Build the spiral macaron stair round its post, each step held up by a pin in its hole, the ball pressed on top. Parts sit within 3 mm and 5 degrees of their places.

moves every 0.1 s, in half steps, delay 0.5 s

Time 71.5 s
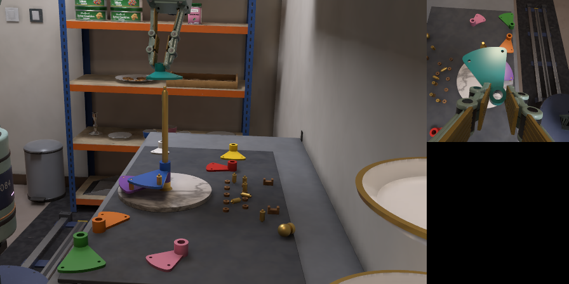C516 R465538585492588452401499514028e367411616

R510506460
R506506474
hold
R502502496
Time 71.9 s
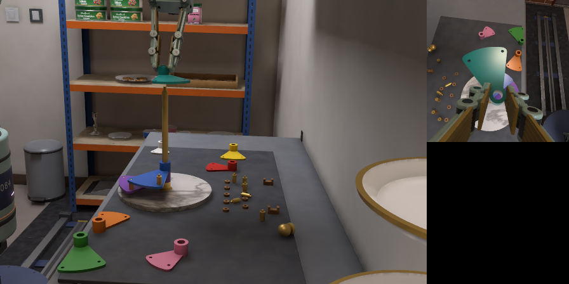C516 R469539563496587452400499507028e368411609

hold
hold
hold
hold
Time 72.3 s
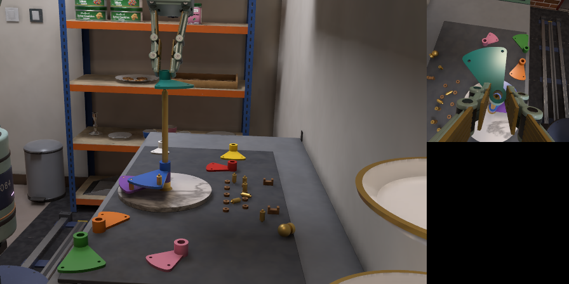C516 R471540555498587451400500504028e369411605

R498510498
R498522498
R500530498
R500530500
R500536500
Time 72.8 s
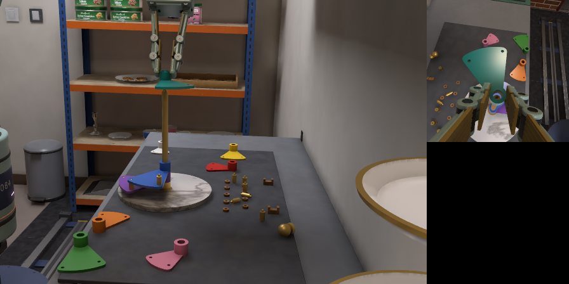C516 R471540555498587450400500504028e369411605

R500546500
R500562500
R500576502
R500586502
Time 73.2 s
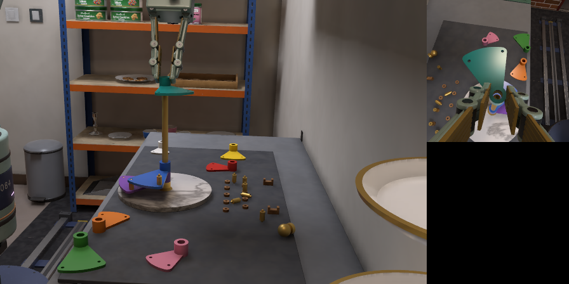C516 R471544555498587450400500504028e371412605

R500588502
R500586500504498498500
R500586500
R500586500
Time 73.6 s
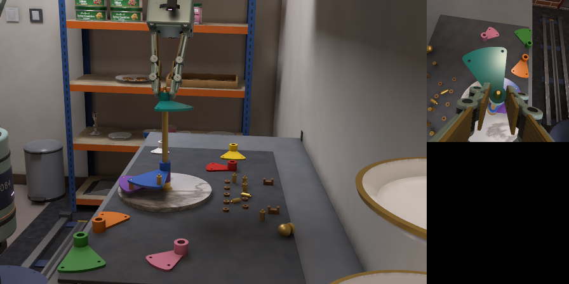C516 R471555555498587450400500504028e376414605

R500582502
R500570502502500500500
R498556500
R500536500
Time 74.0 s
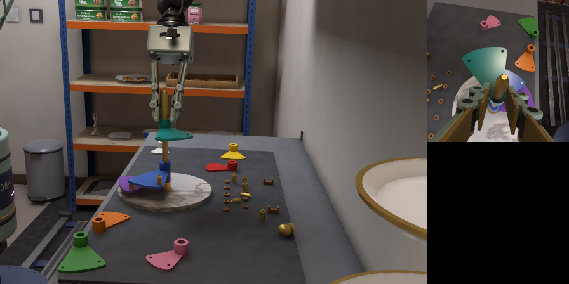C516 R471574555498587450400500504028e386419604

R500520500
R500510502
R500506502498500500500
R500502504496500500500
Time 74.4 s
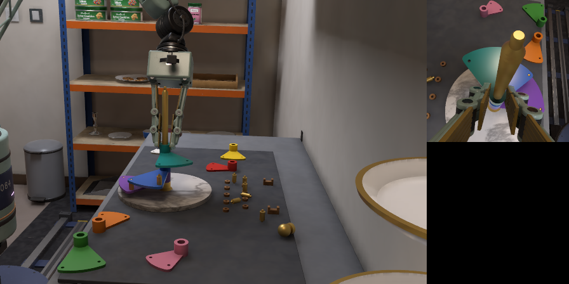C516 R471590555498587451400500504028e396425603

hold
R500502500498500500500
R500502500
hold
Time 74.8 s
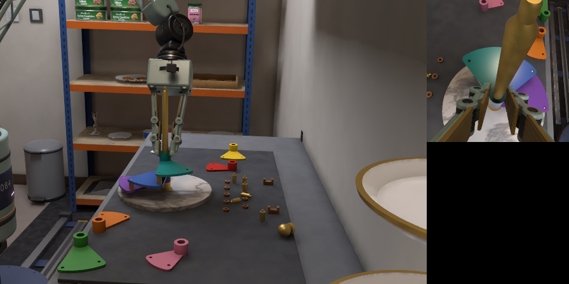C516 R471594555498587452400500504028e400428602

hold
R500502500500500500522
hold
hold
hold
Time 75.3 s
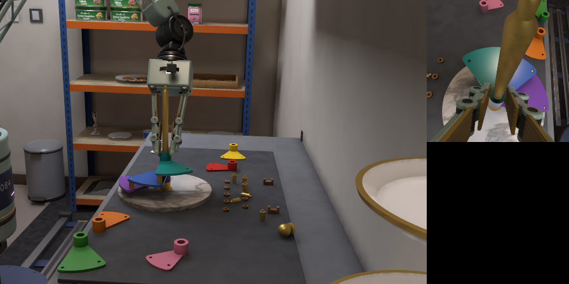C516 R471594556498587450400500504028e400428603

R500500500
hold
hold
hold
R500486516
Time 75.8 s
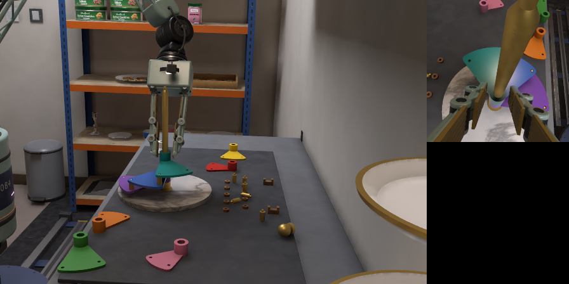C516 R471595556498587450400500504048e401428603

R502474534
R504464544
R512470542502500500497
R536480530510502500500
R564490516516504500493
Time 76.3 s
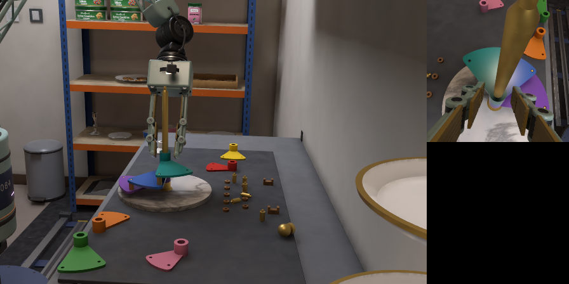C516 R471595556498587450400500504050e401428603

R588506495522504500500
R600514487526504500497
R606522481528506498500
R606528481530506496496
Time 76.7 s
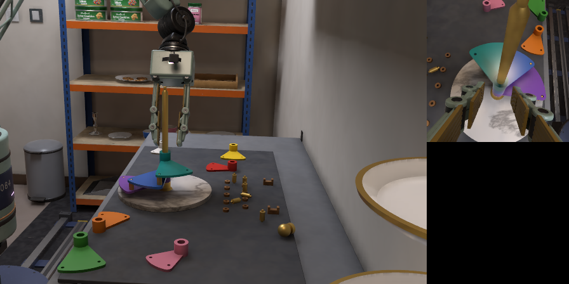C516 R473588564499587451400501504048e397426608

R602538481528504494500
R600546481528504492496
R594554483528504492500
R586558483526504492500
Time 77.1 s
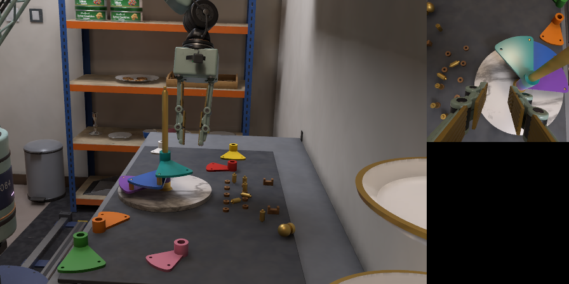C516 R491589564496593465400498507040e404431603

R568554486522502492500
R550542490516502492500
R532526492510502492500
R520518496506502494497
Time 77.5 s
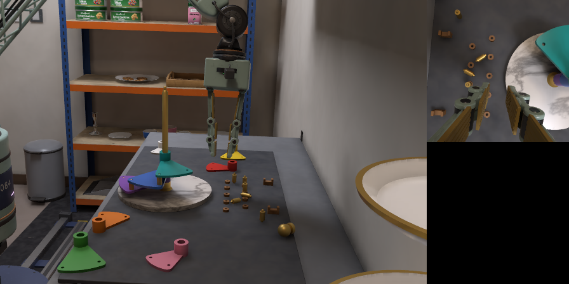C516 R512597561496599484401498512032e418444592

R508510498504500496497
hold
hold
hold
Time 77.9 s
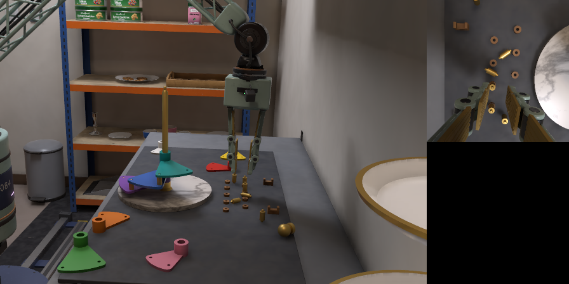C516 R525606559498600498401498514032e429457583

hold
hold
R500516500
R500532500
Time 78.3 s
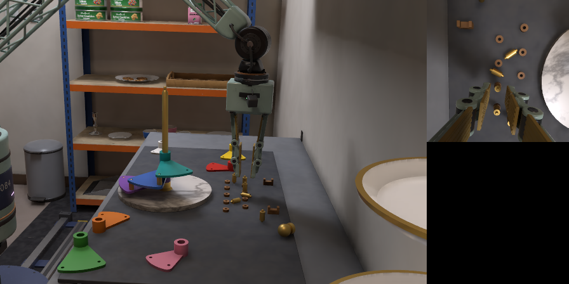C516 R526608558500600500401500514029e431459581

R502540500
R500534500
R500530500
R500528500
R500516500
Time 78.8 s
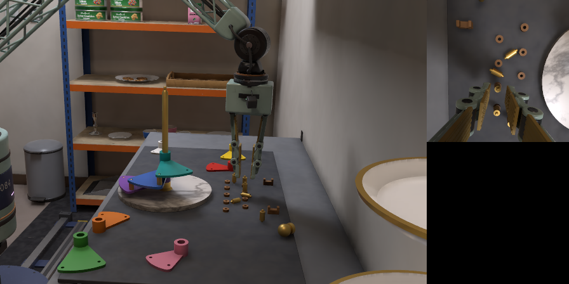C516 R526610558500600500401500514029e431459581

hold
hold
R500500500500500498471
hold
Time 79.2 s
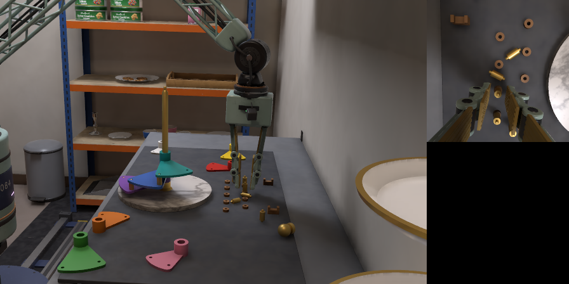C516 R527617558499600500401499514029e434463580

R500500500500500500500
hold
hold
hold
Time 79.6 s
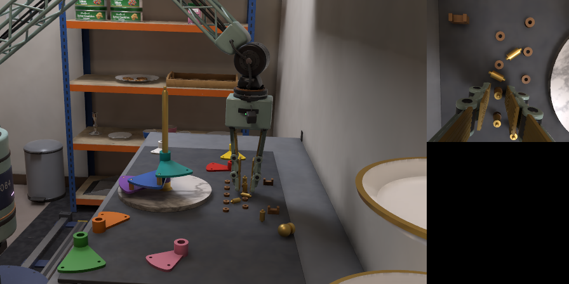C516 R527618558500600500401500514029e434464580

hold
hold
R496476498500502500500
R490454494500504500500
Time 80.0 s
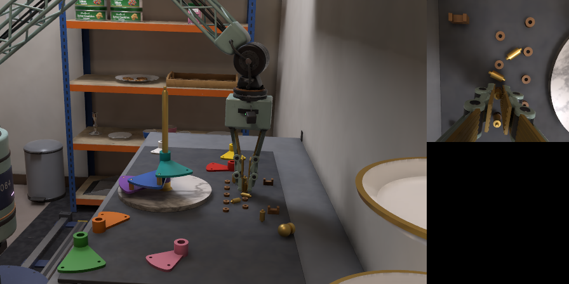C516 R527618558500600500401500514012e434463580

R470436484500514500500
R450440472500524500500
R430438460502532502500
R420438455502536502500
R414442453502538504500
R412440453500540504500
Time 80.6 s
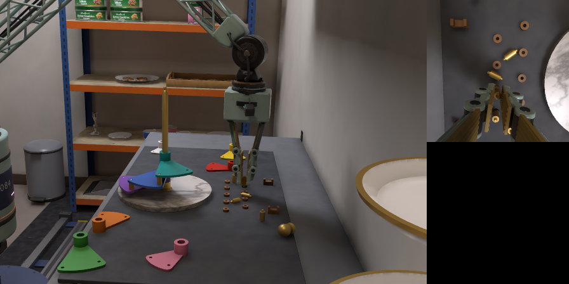C516 R525612558501600500401501516012e432461580

R414440453500540504500
R416444455500538506500
R430456460500532506500
R448474468500524506500
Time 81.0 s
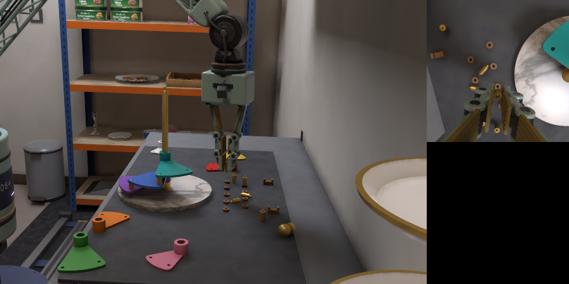C516 R510600549502600500408502539012e419448577

R470496482498514504500
R488512492498506504500
R498514498
hold
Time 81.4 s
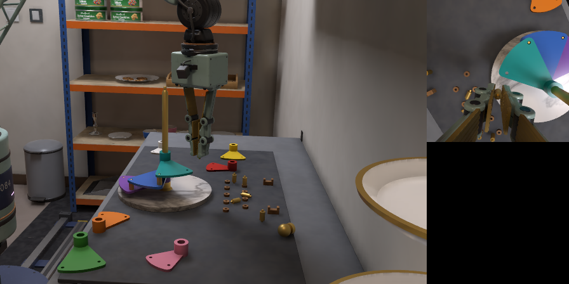C516 R493588540502600501422501563012e403435574

hold
hold
R500516502
R500532502
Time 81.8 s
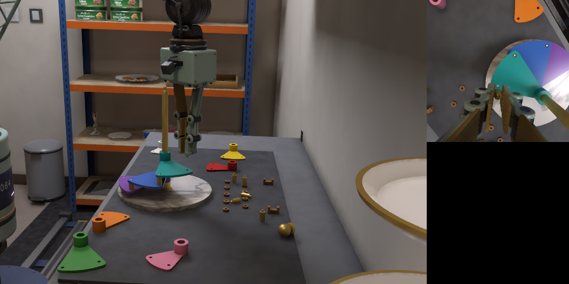C516 R487587537500600500428500569012e399432573

R502536500
R500526500
R500518500500500498500
R500516500
R500512500
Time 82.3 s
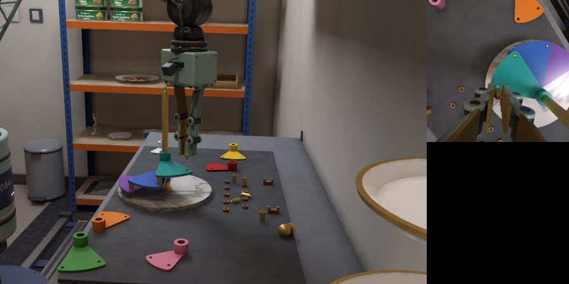C516 R487588537500600500428500569012e400433572

R500510500
hold
hold
hold
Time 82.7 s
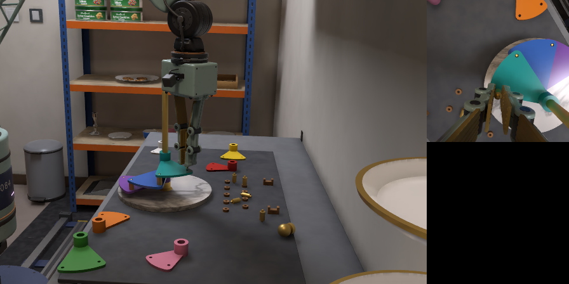C516 R487594537500600500428500569012e403435571

R500500500500500500517
hold
hold
hold
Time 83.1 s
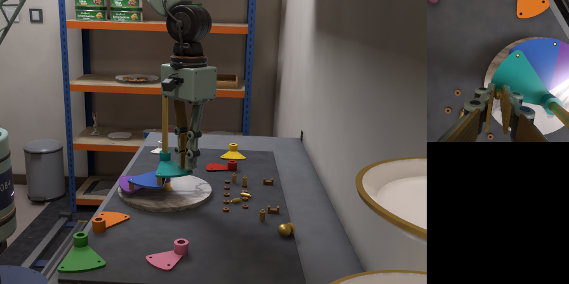C516 R487596537500600500428500569012e403436571

hold
hold
R500478500
R496456496
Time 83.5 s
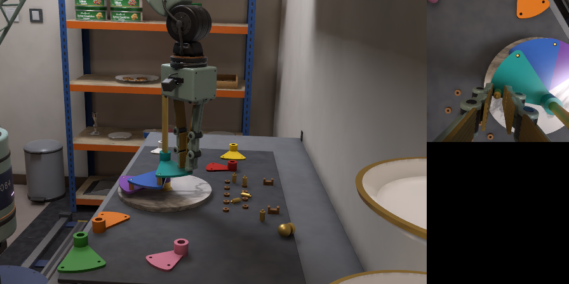C516 R487596537500600500428500569026e403436571

R482452480496502504503
R468470458492502508505
R448498436488504512500
R431516420486506516505
R425530415484506518500
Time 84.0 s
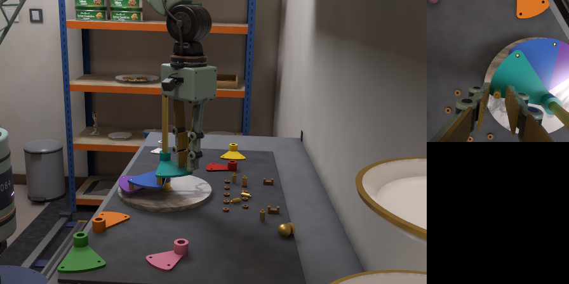C516 R487595537500600500428500569029e403435571

R425532411482504520503
R425530413480504520500
R427530413480506520504
R425530413480506518500
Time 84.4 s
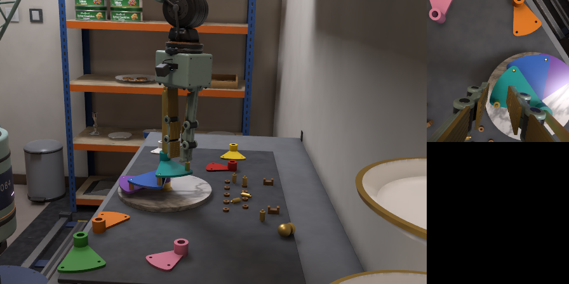C516 R481588529496600495429501571034e398432571

R425530411482504520503
R425528411482504520500
R429528414480504520500
R437526426482504518500
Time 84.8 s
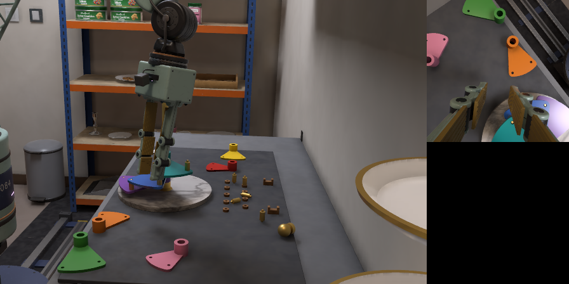C516 R466594511484598486432499573041e399435564

R452520444486504514500
R468512462490502510500
R482508478492500506500
R492502490
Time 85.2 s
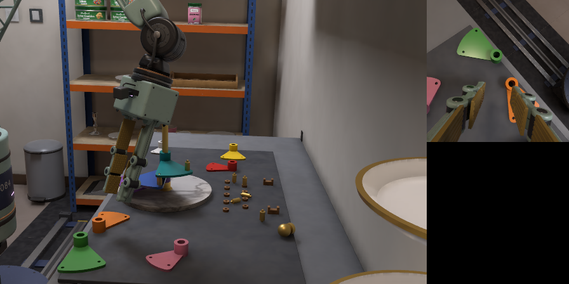C516 R450600493472593477435499576048e401440556

hold
hold
hold
R496522498
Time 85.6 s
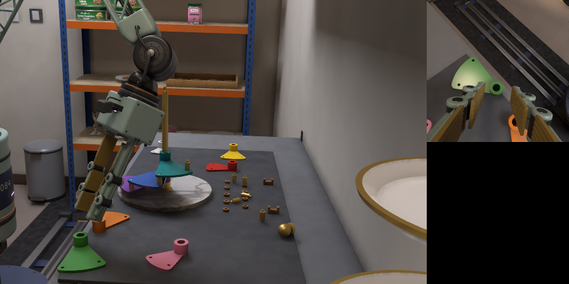C516 R440605480463588471437499578048e403444549

R492540494
R490550492
R492540494
R494534494
